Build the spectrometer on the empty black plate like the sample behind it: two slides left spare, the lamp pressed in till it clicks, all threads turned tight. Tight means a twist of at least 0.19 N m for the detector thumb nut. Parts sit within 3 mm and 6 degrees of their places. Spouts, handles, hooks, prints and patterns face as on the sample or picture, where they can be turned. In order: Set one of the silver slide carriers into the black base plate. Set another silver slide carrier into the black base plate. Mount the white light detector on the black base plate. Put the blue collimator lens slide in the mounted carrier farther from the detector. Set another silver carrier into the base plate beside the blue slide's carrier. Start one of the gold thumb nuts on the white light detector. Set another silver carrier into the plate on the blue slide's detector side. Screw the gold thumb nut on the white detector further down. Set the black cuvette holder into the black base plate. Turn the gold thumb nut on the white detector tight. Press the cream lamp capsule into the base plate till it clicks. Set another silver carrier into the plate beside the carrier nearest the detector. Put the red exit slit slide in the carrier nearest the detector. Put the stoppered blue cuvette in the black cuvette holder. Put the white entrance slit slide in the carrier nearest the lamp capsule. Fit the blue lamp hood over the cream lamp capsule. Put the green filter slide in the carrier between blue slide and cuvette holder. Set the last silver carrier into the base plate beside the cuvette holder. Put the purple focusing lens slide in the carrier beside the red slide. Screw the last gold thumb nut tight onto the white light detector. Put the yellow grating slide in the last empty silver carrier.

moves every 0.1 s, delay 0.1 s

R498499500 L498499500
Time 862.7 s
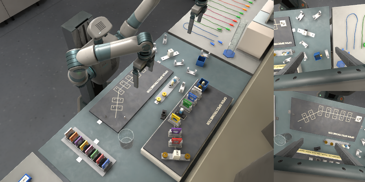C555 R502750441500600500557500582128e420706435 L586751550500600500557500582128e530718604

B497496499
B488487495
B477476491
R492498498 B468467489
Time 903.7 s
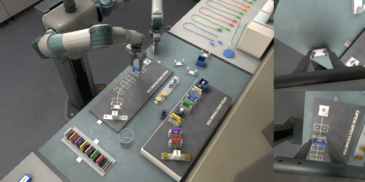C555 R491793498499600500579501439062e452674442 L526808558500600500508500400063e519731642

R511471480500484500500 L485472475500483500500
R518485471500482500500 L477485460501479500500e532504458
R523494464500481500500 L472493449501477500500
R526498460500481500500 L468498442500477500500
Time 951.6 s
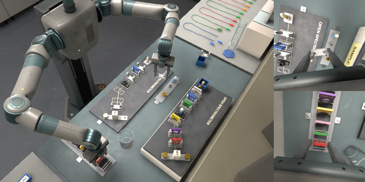C555 R444802346500600500562500579067e365712371 L529789476501600500597499476063e545731559

L446499476500495500500
L446499476500495500500
L446499477499495500500
L446499477499495501500
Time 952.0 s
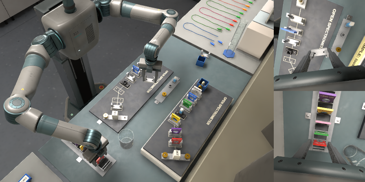C555 R444802346500600500562500579067e365712371 L510789467501600501598499482063e542731544

L446499477499495501500
L446499477500496501500
L445501477500496500500
L445508477500496500500
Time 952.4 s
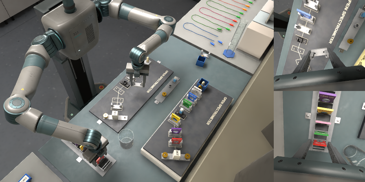C555 R444802346500600500562500579067e365712371 L492789458501600500599499487063e536732529

L446518477499495500500
L448527478e473516459
L452534479499497501500
L461531483
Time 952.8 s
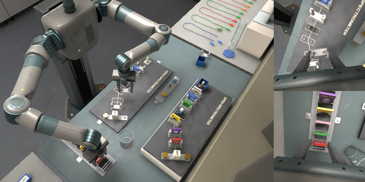C555 R444802346500600500562500579067e365712371 L473795449501600500600499493063e528735513

L473523490
L485512495
L494505499
L498501501500500500500
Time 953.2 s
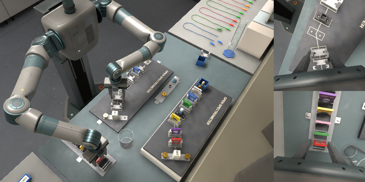C555 R444802346500600500562500579067e365712371 L462804444500600500600500494063e521741505

hold
hold
L500500501500499500500
L500502501
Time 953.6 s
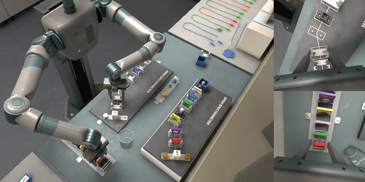C555 R444802346500600500562500579067e365712371 L462804444500600500600500494063e521741505

L500504502
L500504502
L500504502
L500504501
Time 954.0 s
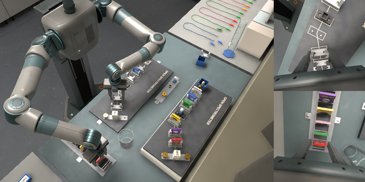C555 R444802346500600500562500579067e365712371 L462806444500600500600500495063e521742505

L500504501
L500503501
hold
hold
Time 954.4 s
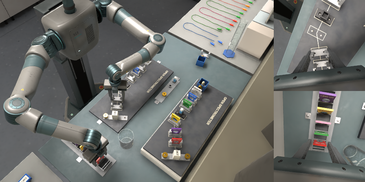C555 R444802346500600500562500579067e365712371 L462807444500600500600500495063e521743505

hold
R500499502500500500480 L499501502
L499502502
L500502502
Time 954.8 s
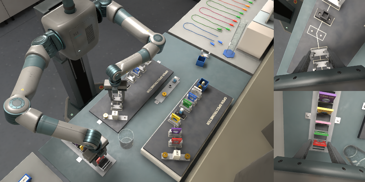C555 R444802346500600500562500579050e365712371 L462808444500600500600500495063e521743505

L500501501500500500511
R499499501500500500496
hold
hold
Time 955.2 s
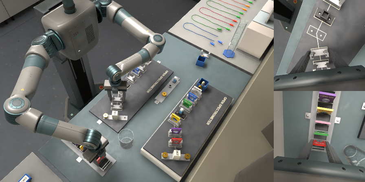C555 R444802346500600500562500579050e365712371 L462808444500600500600500495074e521744505

R500498502
R500493502 L500494502
R500485502 L500486502
R500470502 L500470502
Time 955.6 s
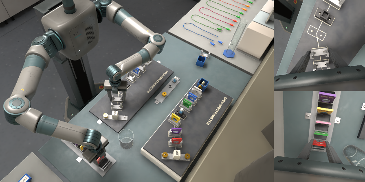C555 R444801346500600500562500579050e365712371 L462808444500600500600500495074e521744505

R500456504499502500500e498480503 L502458503
R501446510500505500500 L512453507500503500500
R502442518500509500500 L525458512500505500500
R506445530500512500500 L541472518500508500500
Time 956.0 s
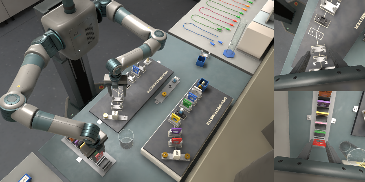C555 R445787348501600500564500577050e363706372 L464794445500600500600500493074e522736505

R509452541500514501500 L554485523500510500500
R510467549500515501500e506480505 L560494526500511500500
R510481552500516501500e508484504 L562498527500511500460
R509492553500516500500e509486504 L562499527500511500460
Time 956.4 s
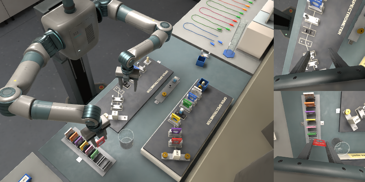C555 R448772361500600499576500565050e363698373 L482789452500600500598500482074e531732518

R509497553501515500500 L562499526500511500460
R510499553501515500500 L562499526500511500500
R511499554501515500500 L562499527500511499500
R511499554500515500500 L563500527500511499500
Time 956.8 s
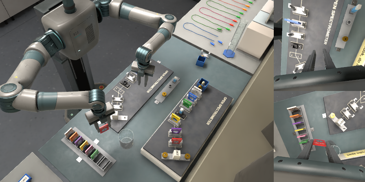C555 R451771379500600499587500549050e366694375 L504789461499600500595500469029e539732536

R510499554500516500500e522488505 L563500528500511499500
R510499554501516500500e525487506 L563499527500511499500
R510499554501516500500e527486507 L562499527500511499500
R510500554501515500500e530487508 L562499527500512499500
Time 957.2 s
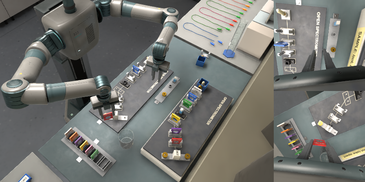C555 R455771397500600499595500532050e372690376 L526789470500600500590500456029e543732551

R510504553500515500500e532488509 L561501526500512499500
R511513553500515499500e536493509 L560507525500511499500
R510523552500516500500e540498509 L555514523500510500500
R509532548501516500500e542504509 L541516519500508500500
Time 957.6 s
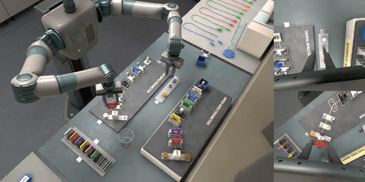C555 R459774416500600499599500514050e383685380 L547790479500600500583500444029e545731563

R508535542501515500500 L526514512500506499500
R505528530501512499500 L512508506
R502518518500509499500 L504503502
R500508508
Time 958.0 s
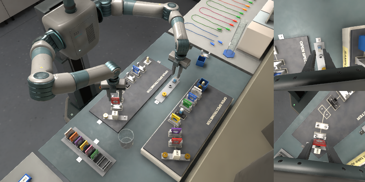C555 R461784429499600499600501498050e396686383 L556795483500600500579500439029e545733567

hold
R499500501
hold
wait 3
R498499499 L498498500
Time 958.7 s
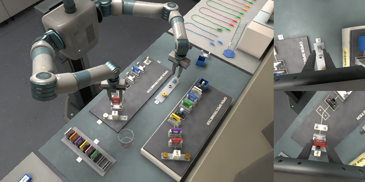C555 R462786430500600499600500495050e399687383 L556795483500600500579500439029e545733568

hold
hold
L499499500
hold
hold
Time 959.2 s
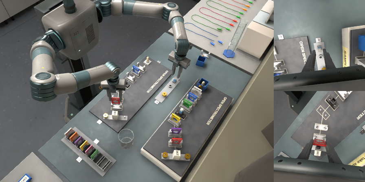C555 R461786430500600499600500495050e398687383 L556795483500600500579500439029e545733567

R499501501 L499503500
R500504502501501500500 L499507500
R499505502 L499513500500500501500
R500505501 L499517500
R499504501500500499500 L499518500
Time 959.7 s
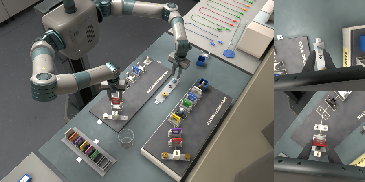C555 R461787430500600500600500494050e399688383 L556797483500600500579500439029e545735567

R499504501 L499516501
R498504501 L499511501
R499504501 L499507501
hold
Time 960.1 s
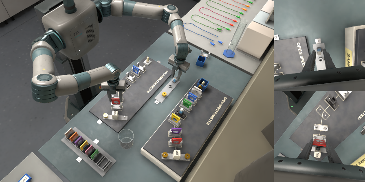C555 R461789430500600500600500494050e399689382 L556803483499600500579500439029e545738567

hold
R499500500
hold
hold
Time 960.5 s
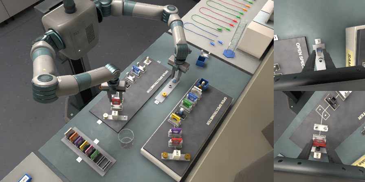C555 R462790430500600500600500494050e399689382 L556805483499600500579500439029e545738567

hold
R499504501 L499499500500500500482
R499509501
R499514501
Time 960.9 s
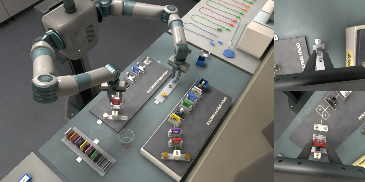C555 R461791430500600500600500494050e399690382 L556804483499600500579500439013e545738567

R499515500
R499513500
R499509501
R499505501e504502501 L499499501500500499497
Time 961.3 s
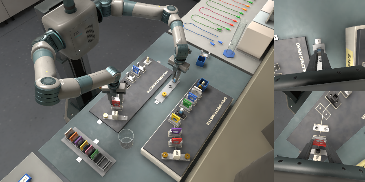C555 R461796430500600500600500494050e401693382 L556804483499600500579500439013e545738567

R499502501500500500512 Le500498498
hold
R499499500 L499498501
R499494500 L498494500
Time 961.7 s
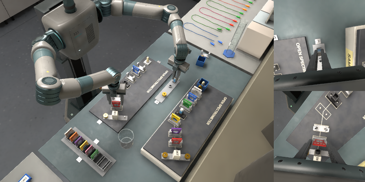C555 R461797430500600500600500494062e401693382 L556804483500600500579500439013e545738567

R498486500 L498486500
R496471499500497500500 L498471500
R492458496500494500500 L496458500
R482455489500489500500 L487456500
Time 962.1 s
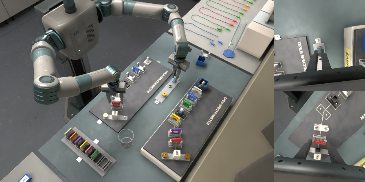C555 R461791430500600500600500496062e400691382 L556799483500600500579500439013e545736567

R471461481500485500500e456486493 L474463499
R461475474500483500500e447496489 L459476497
R455487470500482500500e442506487 L446488495e500494491
R452496468500482501500e440513487 L439495494
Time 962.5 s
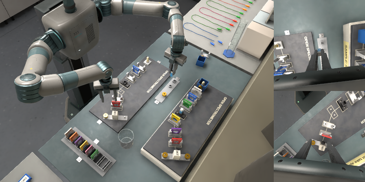C555 R451779423501600500599499513062e385685380 L547787482500600500579499439013e545730567

R451499467500482501505e438518489 L436498495
R451500467500482501500e437520492 L436499496
R452499468500483500500e437521496 L435500496
R452499468500483501500 L435500496
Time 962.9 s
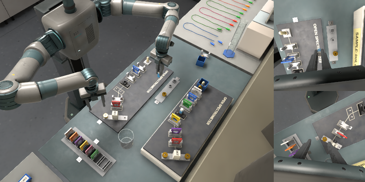C555 R435778411501600501594499534067e363691376 L525787480501600500579499439013e545729563

R452500468500482501500 L435500496500501501500
R451501468499482501500 L436500496
R452504468499482500500 L436499496
R452513468499482500500 L436500496
